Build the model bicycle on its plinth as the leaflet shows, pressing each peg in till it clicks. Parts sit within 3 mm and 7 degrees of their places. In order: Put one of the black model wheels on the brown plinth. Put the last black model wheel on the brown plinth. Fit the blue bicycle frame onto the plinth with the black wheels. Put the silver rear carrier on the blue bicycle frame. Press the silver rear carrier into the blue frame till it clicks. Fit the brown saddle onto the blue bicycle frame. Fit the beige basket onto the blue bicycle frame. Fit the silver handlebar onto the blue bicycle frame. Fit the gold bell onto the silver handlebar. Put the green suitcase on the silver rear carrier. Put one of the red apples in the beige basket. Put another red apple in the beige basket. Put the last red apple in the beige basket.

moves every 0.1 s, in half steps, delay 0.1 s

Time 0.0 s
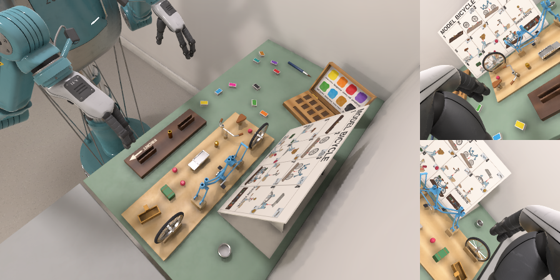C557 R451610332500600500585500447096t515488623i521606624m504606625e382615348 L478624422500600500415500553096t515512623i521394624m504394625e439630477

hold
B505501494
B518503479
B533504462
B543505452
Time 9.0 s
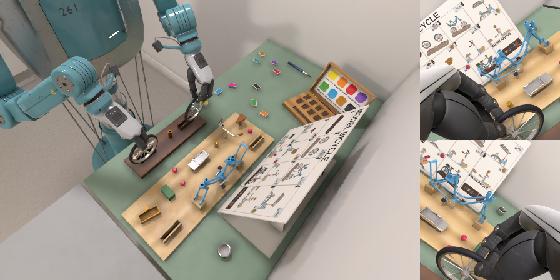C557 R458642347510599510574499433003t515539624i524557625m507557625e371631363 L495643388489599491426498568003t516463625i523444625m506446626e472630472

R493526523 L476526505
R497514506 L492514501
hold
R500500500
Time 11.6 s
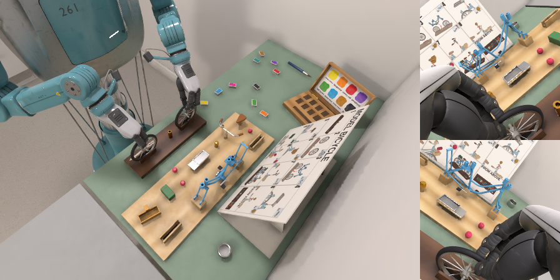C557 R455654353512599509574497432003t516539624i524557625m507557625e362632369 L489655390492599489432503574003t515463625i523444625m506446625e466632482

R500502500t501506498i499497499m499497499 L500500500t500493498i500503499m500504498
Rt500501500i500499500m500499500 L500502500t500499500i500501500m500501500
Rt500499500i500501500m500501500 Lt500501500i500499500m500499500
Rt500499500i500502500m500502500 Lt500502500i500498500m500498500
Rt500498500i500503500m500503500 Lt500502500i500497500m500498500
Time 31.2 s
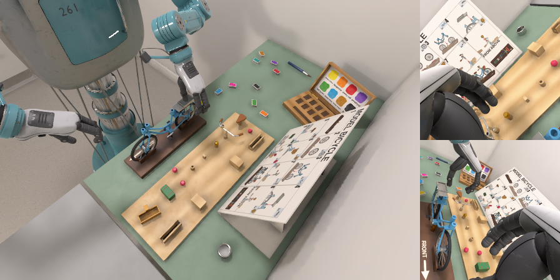C557 R431624335514597518598484509044t515517625i524577626m507576625e336607336 L496642379500600500433500574050t514486624i524421625m507421626e495617466

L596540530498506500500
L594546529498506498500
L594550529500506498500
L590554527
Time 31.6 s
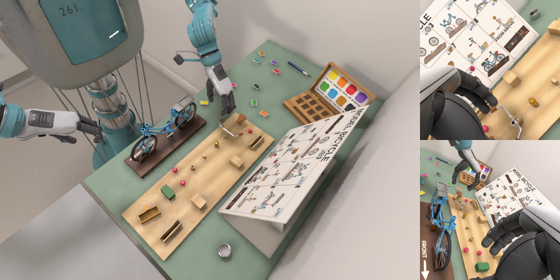C557 R431624335514597518598484509044t515517625i524577626m507576625e336607336 L517650386500600499436501577050t515486624i524421625m507421626e500614477

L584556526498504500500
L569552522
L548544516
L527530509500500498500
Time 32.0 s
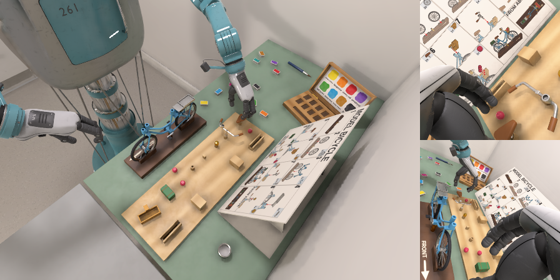C557 R431624335514597518598484509044t515517625i524577626m507576625e336607336 L534662391500600499438501579050t515486624i524421625m507421626e502611482

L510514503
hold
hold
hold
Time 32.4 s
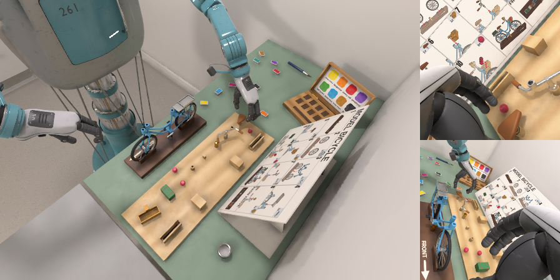C557 R431624335514597518598484509044t515517625i524577626m507576625e336607336 L538666392501600499438501579050t515486624i524421625m507421626e502611481

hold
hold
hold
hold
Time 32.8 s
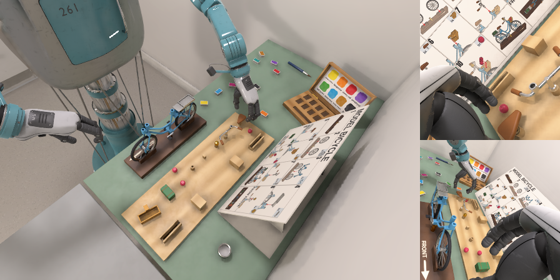C557 R431624335514597518598484509044t515517625i524577626m507576625e336607336 L538666392501600499438501579050t515486624i524421625m507421626e502611481

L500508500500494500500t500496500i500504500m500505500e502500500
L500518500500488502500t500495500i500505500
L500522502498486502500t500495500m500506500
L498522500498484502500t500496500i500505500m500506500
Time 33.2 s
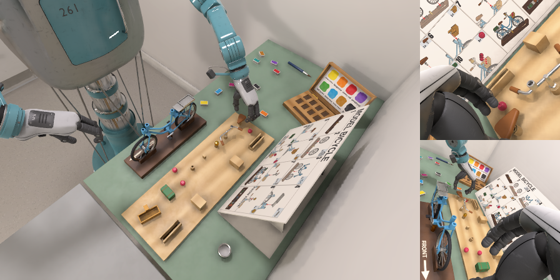C557 R431624335514597518598484509044t515517625i524577626m507576625e336607336 L538668392500600499434501575042t515482624i524425625m507425626e501612481

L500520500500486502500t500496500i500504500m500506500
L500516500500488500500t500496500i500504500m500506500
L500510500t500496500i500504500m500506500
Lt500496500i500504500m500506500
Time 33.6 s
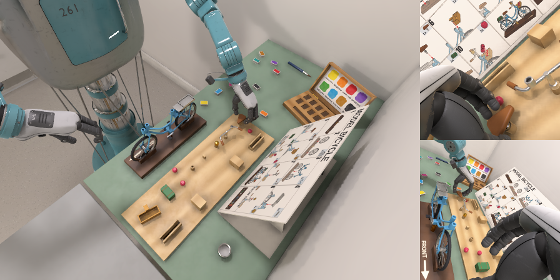C557 R431624334514597518598484509044t515517625i524577626m507576625e336607336 L538672392499600498427500568032t515478624i524429625m507432626e499614479

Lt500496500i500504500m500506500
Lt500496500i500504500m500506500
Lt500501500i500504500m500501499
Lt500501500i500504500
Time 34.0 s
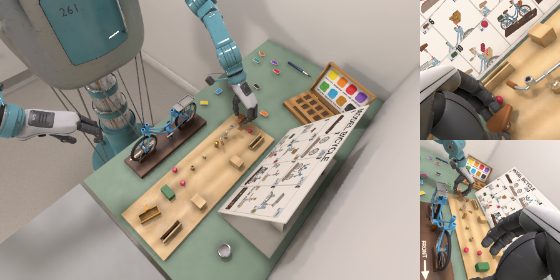C557 R431624335514597518598484509044t515517625i524577626m507576625e336607336 L538672392499600498427501568025t515475625i524434625m507437626e499615479

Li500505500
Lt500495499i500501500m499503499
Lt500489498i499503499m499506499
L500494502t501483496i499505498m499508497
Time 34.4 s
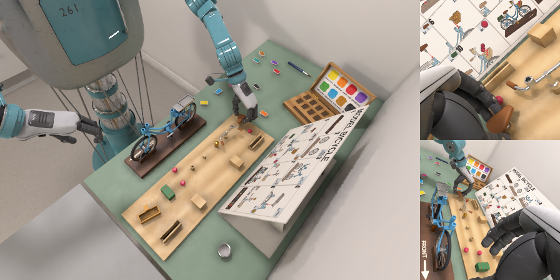C557 R431624334514597518598484509044t515517625i524577626m507576625e336607336 L538672392500600498427501568024t515476625i524436626m506437625e499615479

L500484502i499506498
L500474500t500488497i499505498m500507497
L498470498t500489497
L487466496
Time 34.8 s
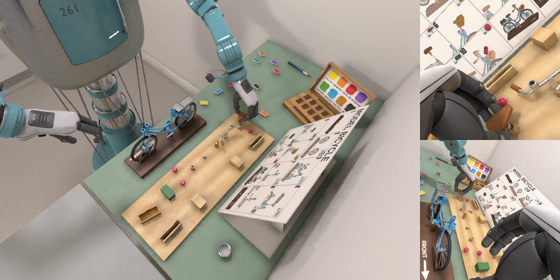C557 R431624335514597518598484509044t515517625i524577626m507576625e336607336 L538668393500600498427501568022t515474624i524437625m506437625e499614480

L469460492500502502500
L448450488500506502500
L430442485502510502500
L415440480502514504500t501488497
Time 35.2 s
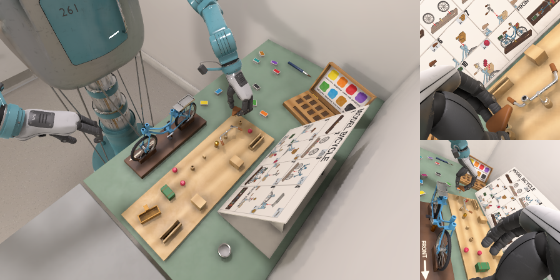C557 R431624335514597518598484509044t515517625i524577626m507576625e336607336 L530659391499600498429500570022t515474624i523437625m506437625e500613481

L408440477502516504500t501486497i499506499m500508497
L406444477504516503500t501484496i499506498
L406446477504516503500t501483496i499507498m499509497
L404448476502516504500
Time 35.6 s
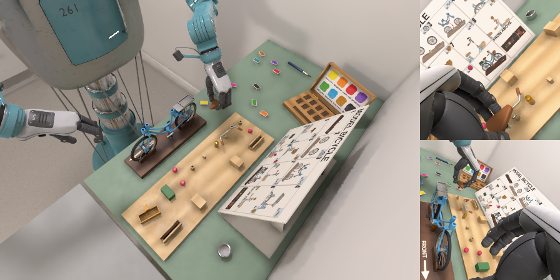C557 R431624335514597518598484509044t515517625i524577626m507576625e336607336 L510646386497600501437497578022t515474624i523437625m507437625e500614477

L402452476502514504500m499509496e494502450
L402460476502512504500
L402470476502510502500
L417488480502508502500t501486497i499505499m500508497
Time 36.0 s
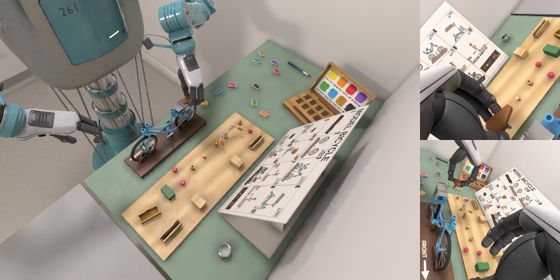C557 R431624335514597518598484509044t515517625i524577626m507576625e336607336 L490637381495600503445495584022t515474624i523437625m506437625e498615467

L444508487t501488497m500507497
L471516494t501486496m500508497
L490510497t501489497m500507497
Li500504498
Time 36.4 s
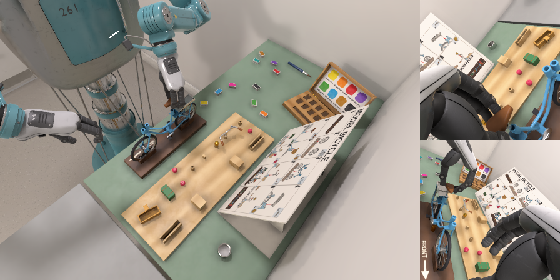C557 R431624335514597518598484509044t515517625i524577626m507576625e336607336 L479638379495600504447494585022t515474624i523437625m507437625e493617460

L500502500
Li500504499
hold
hold
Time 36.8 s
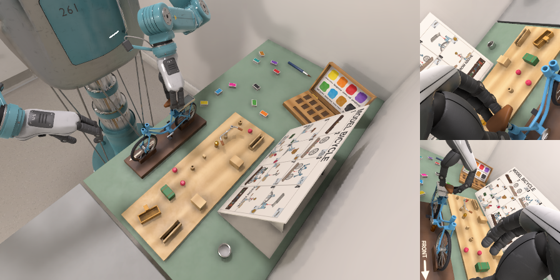C557 R431624335514597518598484509044t515517625i524577626m507576625e336607336 L479638379495600504447494585022t515474624i524437625m507437625e493618461

L500500500501498496500
L500500498503496494500
L498502498505494493500
L500502498505494493500
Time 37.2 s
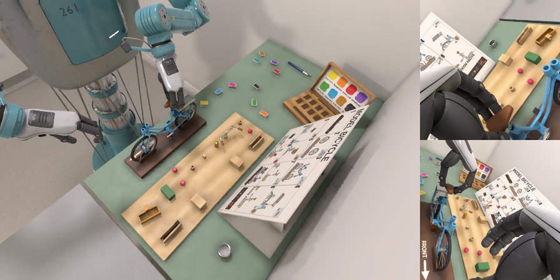C557 R431624335514597518598484509044t515517625i524577626m507576625e336607336 L479638378497600505446494584022t515474624i524437625m507437625e493618459

hold
hold
hold
L500502500498500500500
L500506502496500502500
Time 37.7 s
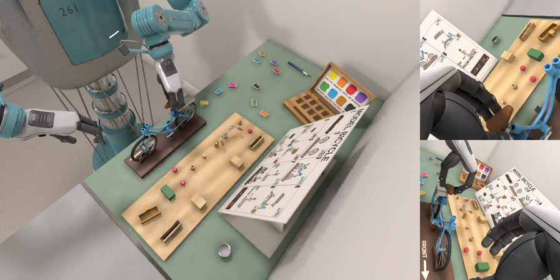C557 R431624335514597518598484509044t515517625i524577626m507576625e336607336 L479639378500600507444494582022t515474624i524437625m507437625e492617457

L500510502496500502500
L500510500
L498506500
hold
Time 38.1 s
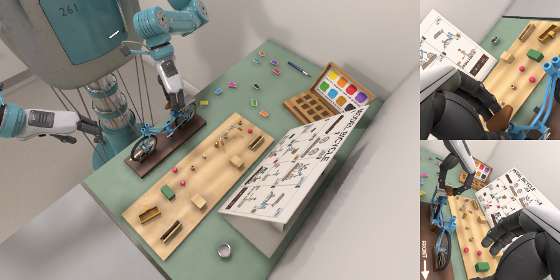C557 R431624335514597518598484509044t515517625i524577626m507576625e336607336 L479640378499600505444495583022t515474624i524437625m507437625e492618459

L500502500
hold
L500500500
L500502500
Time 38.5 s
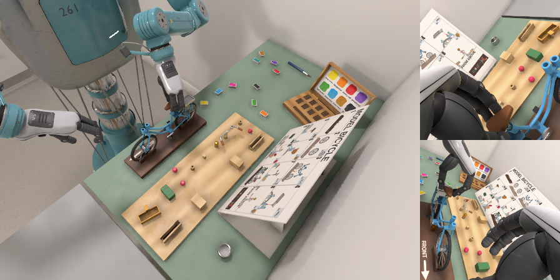C557 R431624335514597518598484509044t515517625i524577626m507576625e336607336 L479641378499600505444495583022t515474624i524437625m507437625e492618460

L500506500
L500512500
L500512500
L500510500498500500500
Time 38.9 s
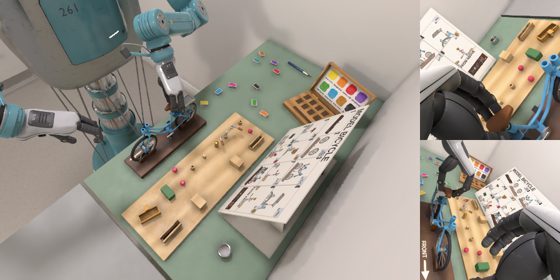C557 R431624335514597518598484509044t515517625i524577626m507576625e336607336 L479642378498600505444495583022t515474624i524437625m507437625e491619460

Lt501487497
L500502500t501485496i499505498
L500498500t501484496i499506498m499508497
L500496500t502483496
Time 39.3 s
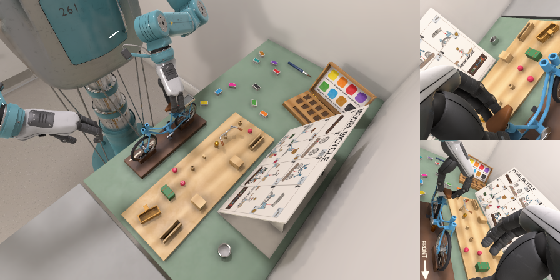C557 R431624335514597518598484509044t515517625i524577626m507576625e336607336 L479642378498600504444496583022t515474624i524437625m507437625e491619461

Lt501486497i499505499
Lt501489498i499504499m499506498
hold
Lt501488497i499505498m499507497
R502504498t500498500i500501500m500502500 Lt501491498i500504499m500505498
R513518490498496500500t500493500i500507500m500507500 L500500500t500497500i500501500m500502500
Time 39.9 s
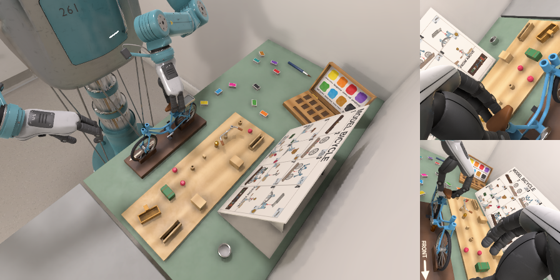C557 R431624335514597518598484509044t515517625i524577626m507576625e336607336 L479642378498600504444496583022t515474624i523437625m506437626e491619461

R526534479496492502500t500487500i500512500m500513500 Lt500501500i500499500m500499500
R538552467494488503500t500483500i500516500m500516500 Lt500501500i500499500m500499500
R549564460492484503500t500485500i500514500m499514500 L500502500t500502500i500498500m500498500
R555570457489478505500 Lt500502500i500497500m500497500
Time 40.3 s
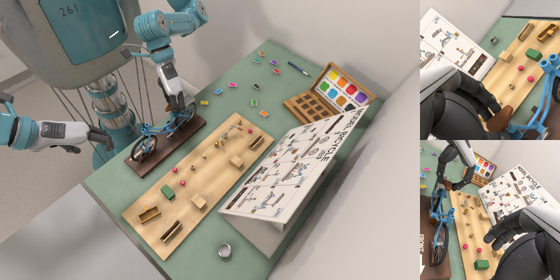C557 R436631330512598517598486515067t515506625i524588626m507588625e342609335 L479642378498600504444496583025t515476625i524435625m506436626e491619461

R555570455487476506500 L502498502t500505500i500494500m500493500
R555572455486474504500m500501500 L502478504t500509499i500490500m500489499
R555572455486474504500 L507458511498504502500t500506499i500491500
R555572455487476506500 L522450530495516505500t500503500
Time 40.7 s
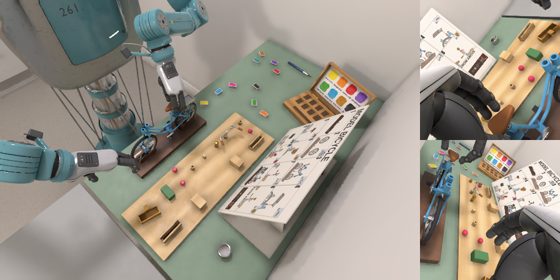C557 R447646321506599510594491533085t515496625i524597626m506596625e359611332 L479641379498600504444496583036t515480625i524429625m506429626e492619460

R555572457487478506500 L539458552491526505500e550472574
R551570459488480503500 L544468561489532507500e549466603
R548568462490484501500 L542478561489536507500e538464612
R535556470492492501500 L539484558487536508500e530458611
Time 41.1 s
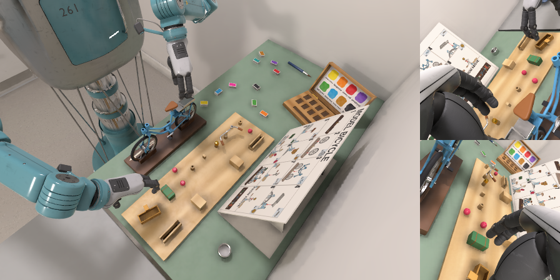C557 R459662311501600503587498549085t515496625i524597626m506597625e379610331 L486632388495600498458499591045t515483624i524424625m506423625e500613474

R522542479 L539488556487536508500
R511522489 L541488557487534508500
L542488559487534508500
L544486565489534507500
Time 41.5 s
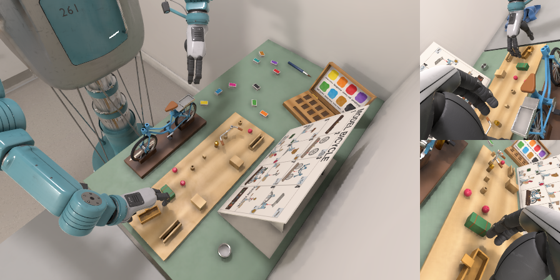C557 R464671306500600500585500553085t515496625i524597626m506597625e391607332 L494628400489599491484507598045t515483625i524424625m506423625e505603497

L549484567489532507500
L543486555491522505500
L531488542
L515492524500504502500
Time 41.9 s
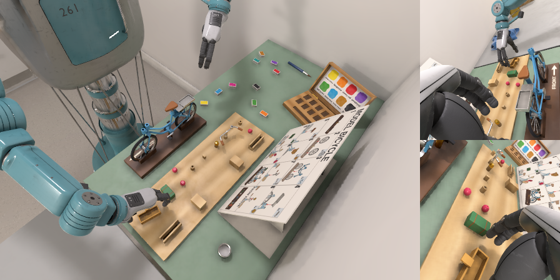C557 R464671306500600499585500552085t515496625i524597626m506597625e391607333 L503625413482597486504515599045t515483625i524424625m506423625e506588514

hold
hold
L500502498500500500500
hold
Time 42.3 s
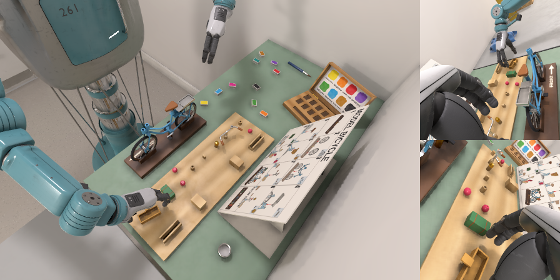C557 R464671306500600499585500552085t515496625i524597626m506597625e391607332 L505624416481597486506515599045t515483625i524424625m506423625e505585516

R500508500t500504500i500496500m500495500 L500500500
R500520500
R500530500m500495500
R500532498t500503500i500497500m500495500
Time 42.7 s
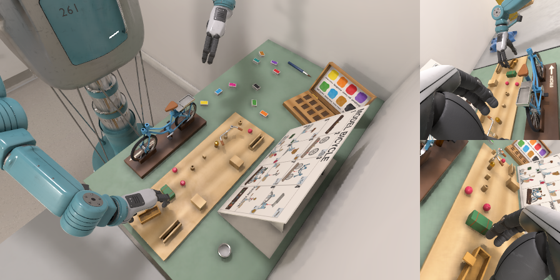C557 R464673306500600500585500552079t516499625i524593626m506593625e392607333 L505624416481597486506516599045t515483625i524424625m506423625e505585516

R500524498t500503500i500496500m500495500
Rt500503500m500495500
R502502500t500503500i500497500m500495500
Rt500503500i500496500m500495500
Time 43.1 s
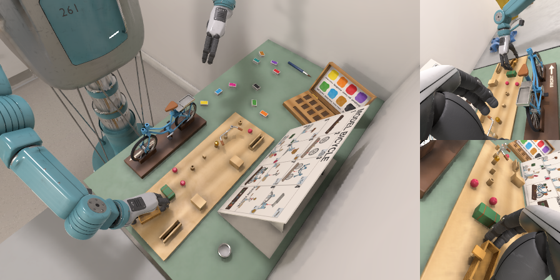C557 R464678306500600500585500552071t516503625i524590626m506587625e395606334 L505624416481597486506515599045t515483625i524424625m506423625e505585516

Rt500503500m500495500
Rt500503500i500496500m500495500
Rt500503500i500496500m500495500
Rt500503500i500496500m500495500
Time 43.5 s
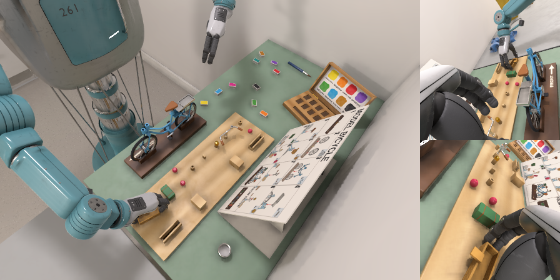C557 R464678306500600499585500552063t516506625i524586626m506582626e395606334 L505624416481597486506516599045t515483625i524424625m506423625e505585516

Rt499498500i500496500m501500500
Ri500495500
Ri500495500
Rt500499500i500495500
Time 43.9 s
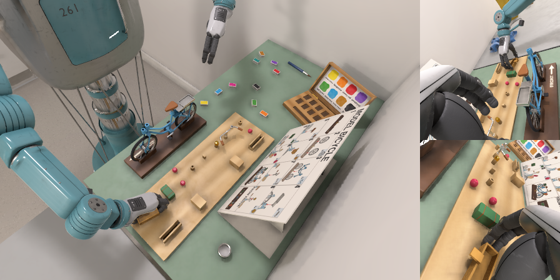C557 R464678306500600499585500552061t515505625i524581626m507581626e395606334 L505624416481597486506516599045t515483625i524424625m506423625e505585516

Rt500504500i500498499m499497499
Rt501514500i499495499m499493498
Rt501524498i499491498m499489497
Rt501525498i499489499m500489498
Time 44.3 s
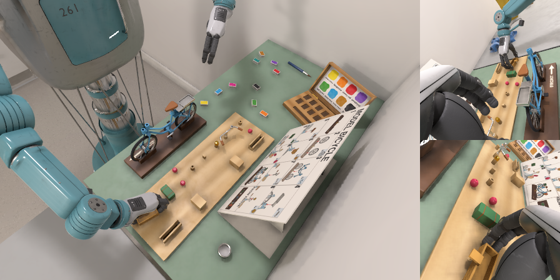C557 R464678306500600499585500552058t515505625i524578625m506579625e395606334 L505624416481597486506516599045t515483625i524424625m506423625e505585516

Rt501525497i499487498m500488497
Rm500487497
hold
hold
R500480502500502500500
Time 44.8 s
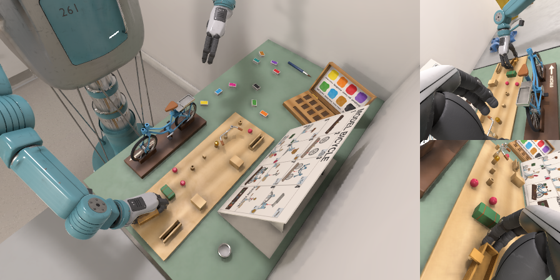C557 R464678306500600499585500552056t515507624i524578625m507578625e395606334 L505624416481597486506516599045t515483625i524424625m506423625e505585516

R499460508500506500500
R495450521500516502500
R492452535502526502500
R493456541502532502500
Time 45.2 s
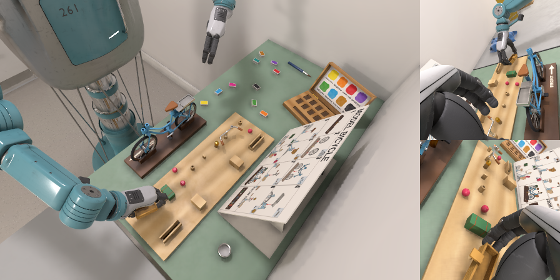C557 R464669309499600499589501545056t515507624i524578625m507578625e387609333 L505624416481597486506516599045t515483625i524424625m506423625e505585516

R493458541502534502500
R495462539502536502500
R496466537502536502500
R496468535500536502500
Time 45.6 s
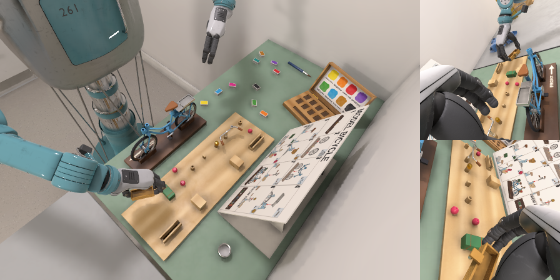C557 R462661318498600500598502521056t515507624i524578625m507578625e375614335 L505624416481597486506516599045t515483625i524424625m506423625e505585516

R494470535500536502500
R494472533502536502500
R494474533502536502500
R496474533500536502500
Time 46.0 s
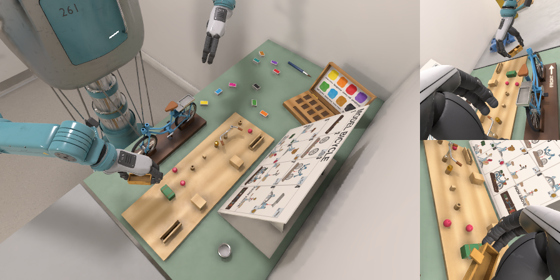C557 R461655325497600502600503494056t515507624i524578625m507578625e370617338 L505624416481597486506516599045t515483625i524424625m506423625e505585516

R496472535500536502500
R494472535502534502500
R494474535500534502500
R495474537500536504500
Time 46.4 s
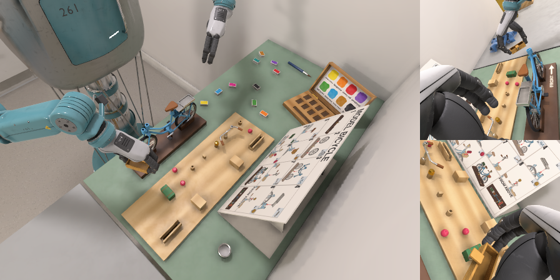C557 R460649332497600503595504469056t515507624i524578625m507578625e369621343 L505624416481597486506516599045t515483625i524424625m506423625e505585516

R495472541500536504500
R494472545500536502500
R492474549500534502500
R491474556500532502500
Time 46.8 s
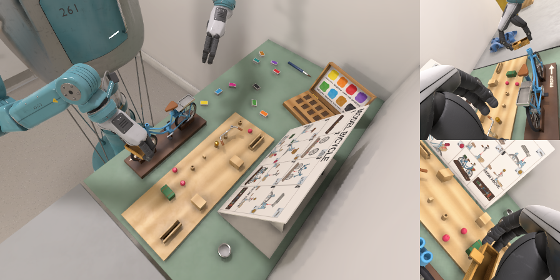C557 R458643341496600504583506444056t515507624i524578625m507578625e373625349 L505624416481597486506515599045t515483625i524424625m506423625e505585516

R489480560500530502500
R492498549500518502500
R496516533
R498516516
